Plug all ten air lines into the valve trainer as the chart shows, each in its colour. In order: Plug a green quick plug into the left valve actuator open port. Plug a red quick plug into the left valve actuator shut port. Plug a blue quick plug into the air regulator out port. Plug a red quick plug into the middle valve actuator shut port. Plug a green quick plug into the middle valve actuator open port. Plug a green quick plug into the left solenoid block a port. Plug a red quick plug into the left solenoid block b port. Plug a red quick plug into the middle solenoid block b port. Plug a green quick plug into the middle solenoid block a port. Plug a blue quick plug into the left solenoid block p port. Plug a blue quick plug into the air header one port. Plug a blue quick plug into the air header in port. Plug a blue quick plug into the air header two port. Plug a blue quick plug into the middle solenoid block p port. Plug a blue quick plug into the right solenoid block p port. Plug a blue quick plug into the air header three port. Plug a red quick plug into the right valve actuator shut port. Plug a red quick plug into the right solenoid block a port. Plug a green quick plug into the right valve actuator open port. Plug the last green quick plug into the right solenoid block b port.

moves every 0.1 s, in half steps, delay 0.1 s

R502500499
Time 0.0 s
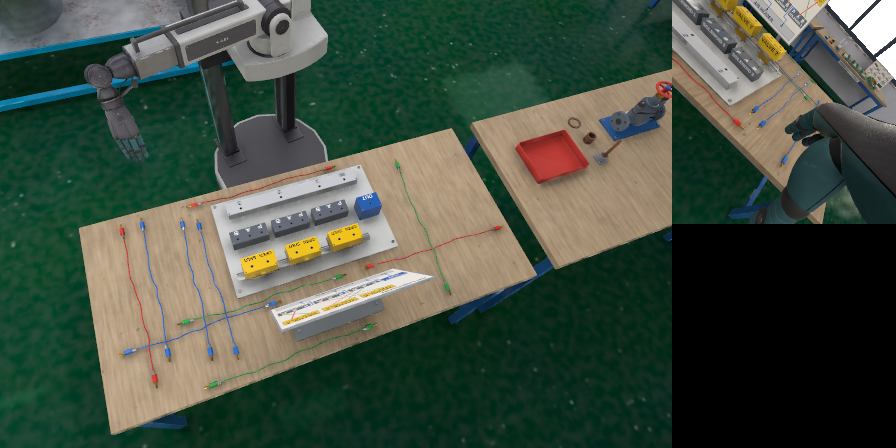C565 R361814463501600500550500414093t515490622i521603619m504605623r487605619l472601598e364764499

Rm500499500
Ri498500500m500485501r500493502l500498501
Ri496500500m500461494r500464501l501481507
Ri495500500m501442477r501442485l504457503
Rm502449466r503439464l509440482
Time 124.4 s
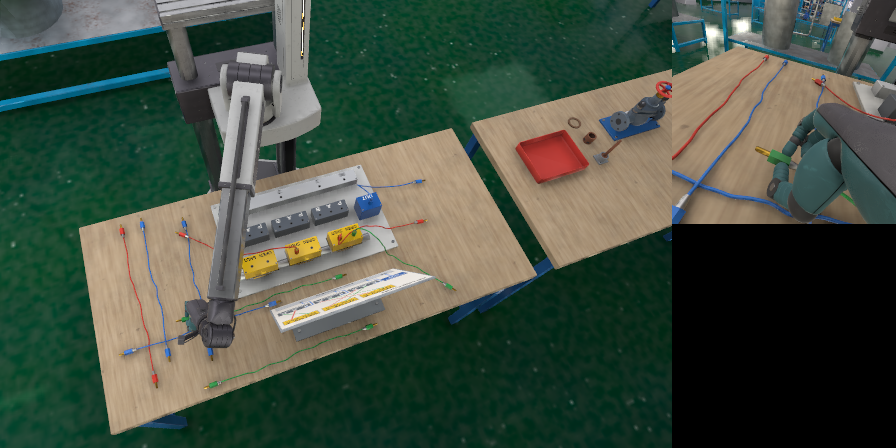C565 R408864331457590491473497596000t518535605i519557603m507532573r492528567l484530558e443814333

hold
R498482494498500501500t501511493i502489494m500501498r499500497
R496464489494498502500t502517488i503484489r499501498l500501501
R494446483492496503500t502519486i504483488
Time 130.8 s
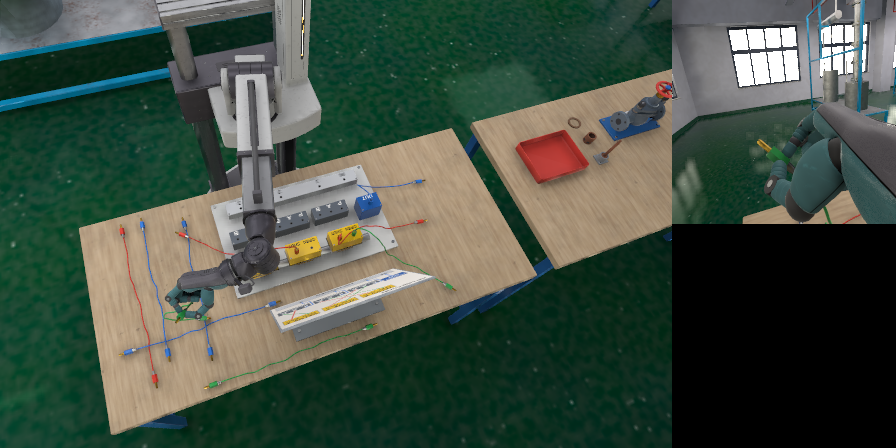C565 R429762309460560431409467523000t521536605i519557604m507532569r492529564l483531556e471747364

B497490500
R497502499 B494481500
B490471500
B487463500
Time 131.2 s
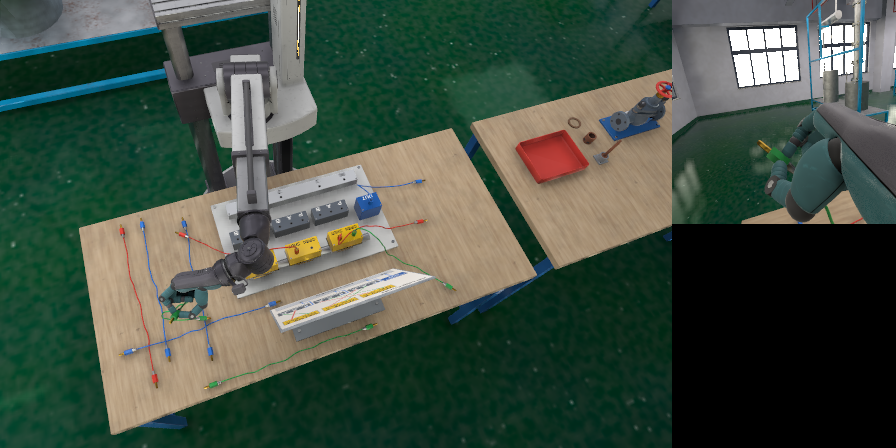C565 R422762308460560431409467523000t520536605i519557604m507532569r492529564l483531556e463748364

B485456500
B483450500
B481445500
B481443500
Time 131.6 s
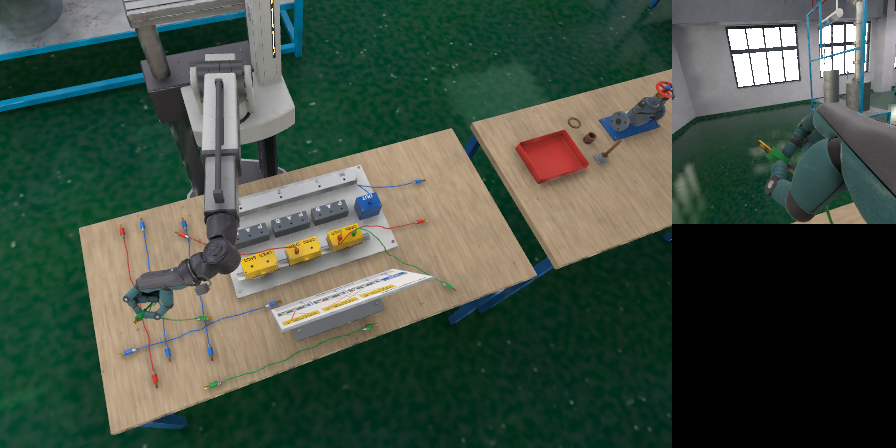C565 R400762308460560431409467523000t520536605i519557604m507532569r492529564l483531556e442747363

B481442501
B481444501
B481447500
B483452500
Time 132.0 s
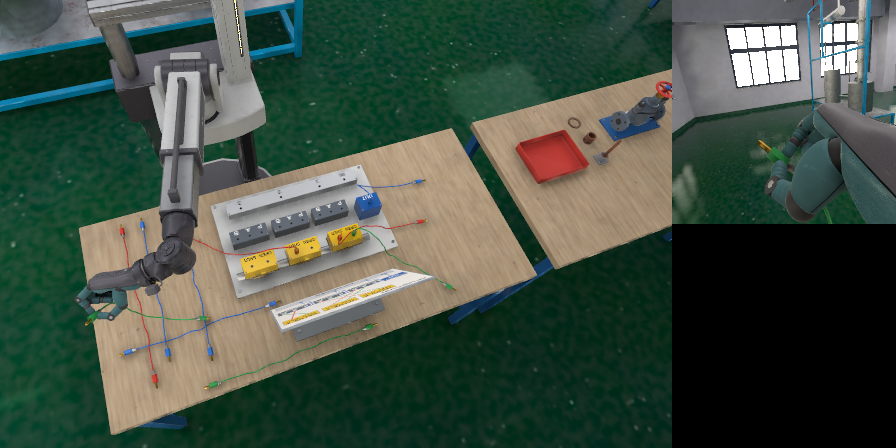C565 R375762307461560431409467523000t520536605i519557604m507532569r492529564l483531556e418747362

Rt499510493i502491495 B486458500
B489466500
B491475500
B494484500
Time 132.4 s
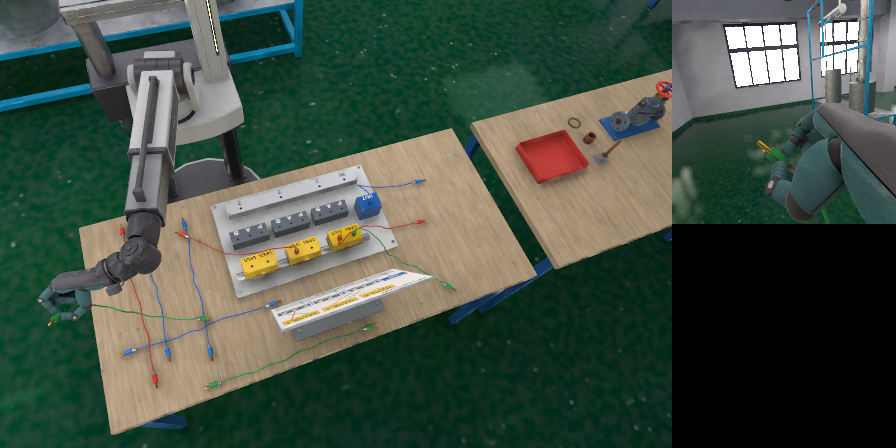C565 R359763306461560430408467523000t520536605i520557604m507532569r492529564l483531556e402747362

hold
hold
hold
hold
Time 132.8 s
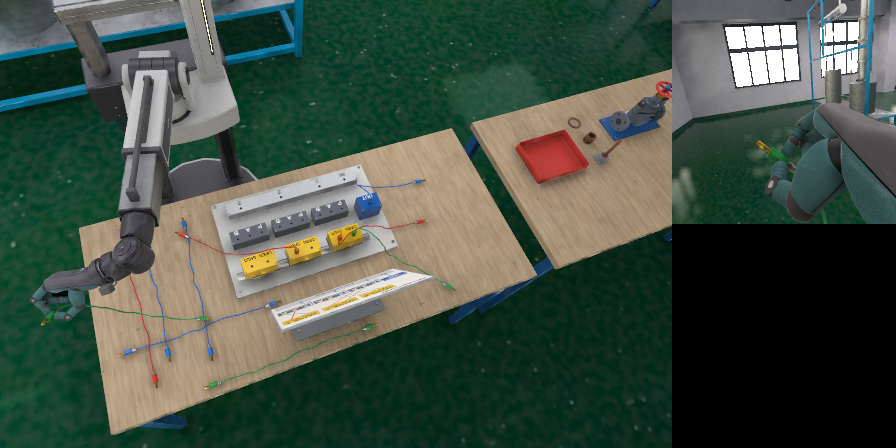C565 R358762306461560430409467523000t520536605i520557604m507532569r492529564l483531556e400747362

hold
R531510497508490505500
R565520498514482510500
R587526500518476515500t498510493i501491494
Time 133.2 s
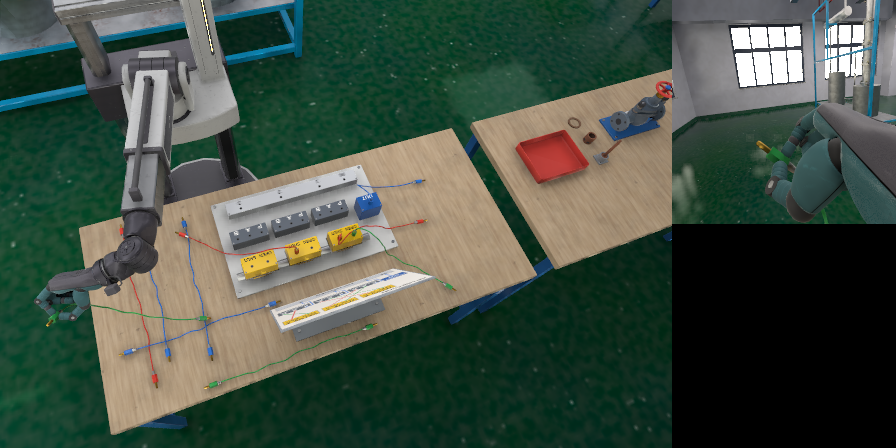C565 R364764306463562431409463516000t520536605i520557604m507532569r492529564l483531556e405749363

R592528501521474516500t498511492i501490493
R592530503521472518500t498510493i501491494
R591530505521472518500t499512491i501489493
R592530507521472518500t500511492i501490494
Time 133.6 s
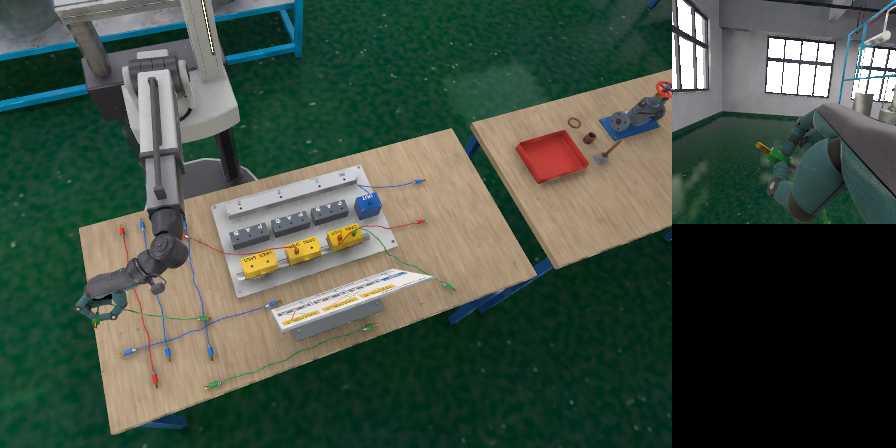C565 R384771307467568434413451492000t518536605i520557604m507532569r492529564l483531556e417755369

R593530509519472519500i502489493
R592530514519472519500t501513490i502487492
R591532516520472520500t501515489i503486491
R592530518518472521500t501517487i503484489
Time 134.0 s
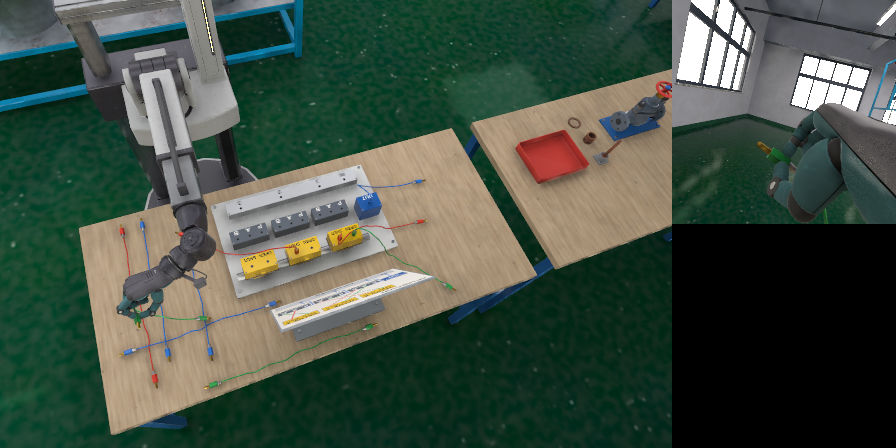C565 R404777310470573438425442468000t518536605i519557604m507532569r492529564l483531556e429760376

R590530521518472521500t502519486i504483488
R590532525517470524500t502520485i504482487
R589532528517470524500
R587530530517470524500
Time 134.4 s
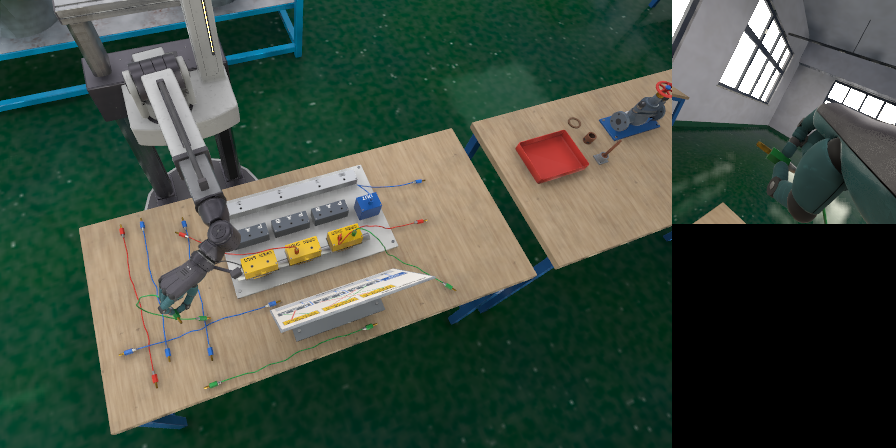C565 R423784315469575441445436447000t519536606i519556604m507532569r492529564l483531556e440765384

R586532533516472526500
R585532535514472527500
R584530538514470527500
R583532540515470529500
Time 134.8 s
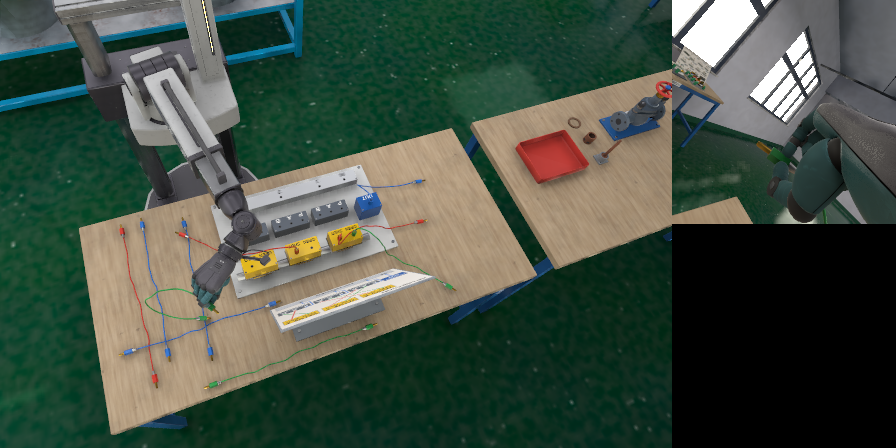C565 R441790323466575443471434431000t519536606i519556604m507532569r492529564l483531556e450770394

R583532542513470529500
R582532545513470529500
R579532548511470530500
R577532553510468533500
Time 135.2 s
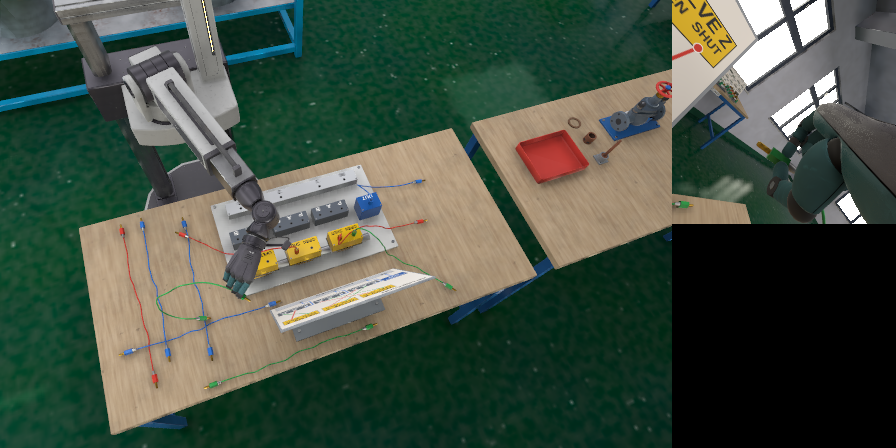C565 R459797333462571441502437422000t519536606i519556604m507532569r492529564l483531556e458775404

R575532554510468533500
R572532557508468533500
R570532560508468533500
R567534563506468534500
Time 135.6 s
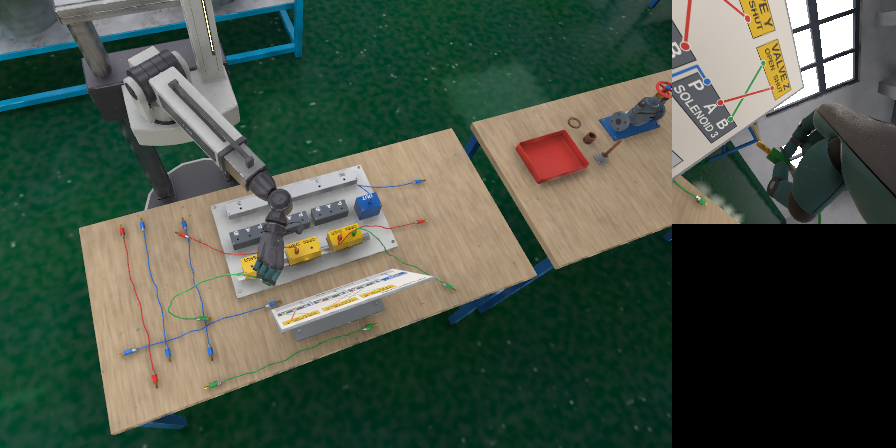C565 R475803345459565436535446423000t519536606i519556604m507532569r492529564l483531556e465781416

R565534564504468535500
R562532565502468535500
R560534568503468537500
R557534569501468538500
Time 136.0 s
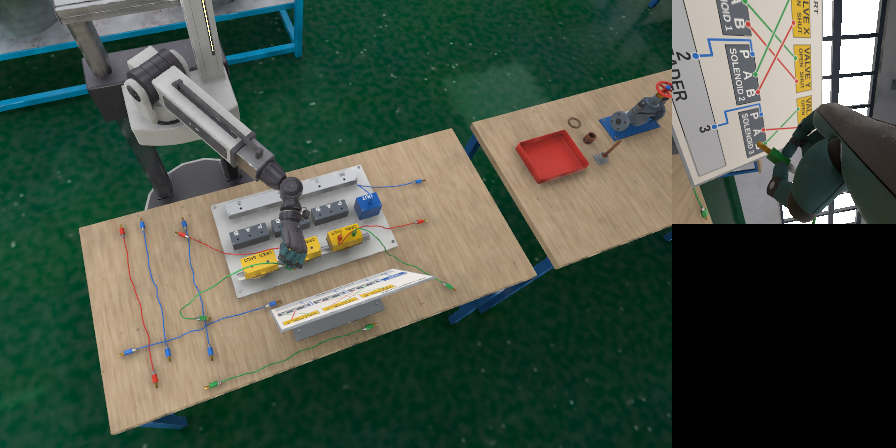C565 R489810359458554427564461434000t519536606i519556604m507532569r492529564l483531556e470786428

R552536568500468536500
R546536568498468537500
R541538568498468537500
R536540564498470535500
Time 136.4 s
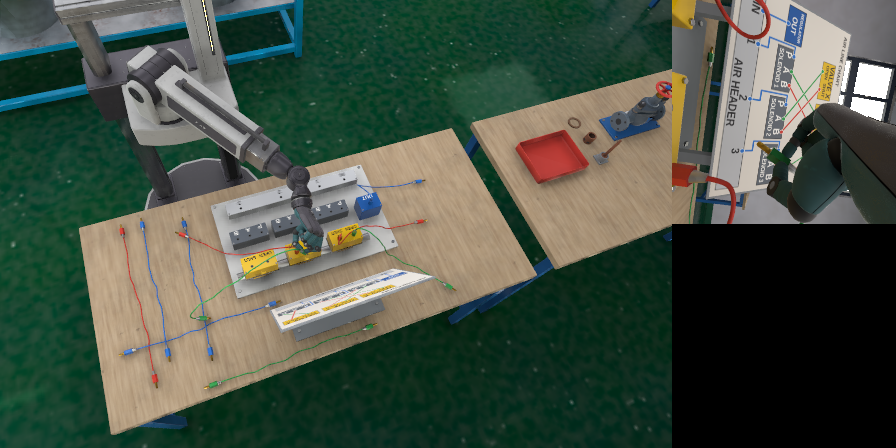C565 R499817374463542417586481452000t519536606i519556604m507532569r492529564l483531556e472792440

R529542558498474530500
R519540542498480524500
R509536526500488517500
R503522509502494510500
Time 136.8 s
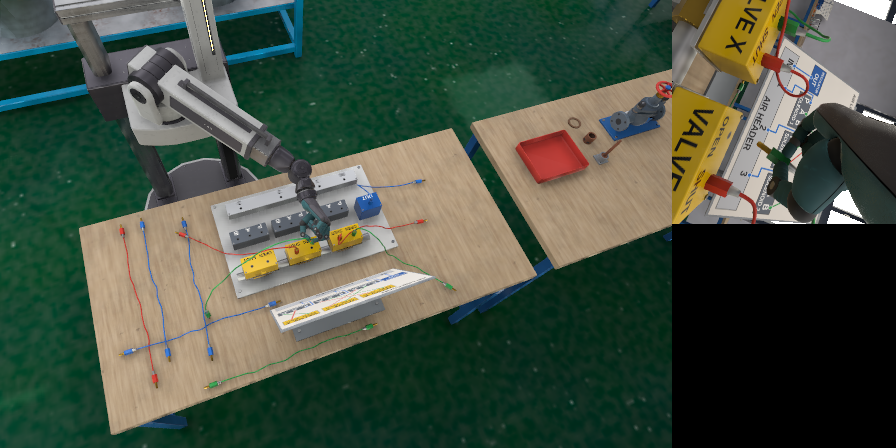C565 R504825383469534411594497466000t519536606i519556604m507532569r492529564l483531556e472798447

Rt500516488i503486490
Rt499511491i502490494l501500500
Rt499510492i502491495
Rl500500501
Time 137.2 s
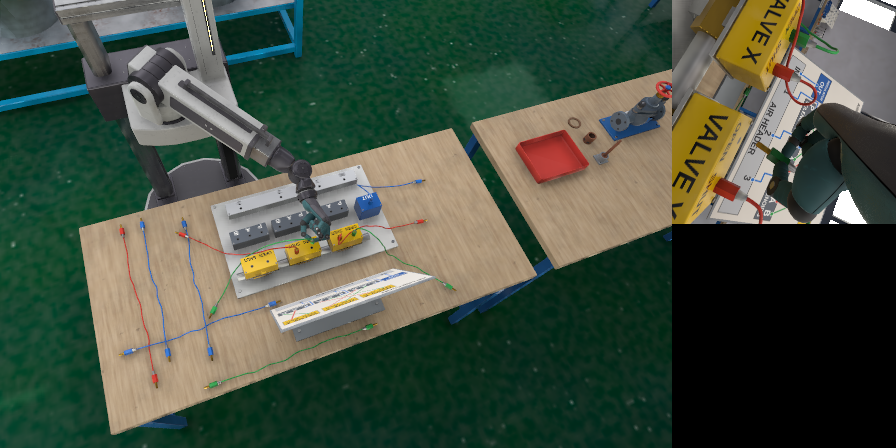C565 R505826384469534411594499467000t518536606i521557604m507532569r492529564l483531555e472798447

R499500498
hold
R497500499
R497500497
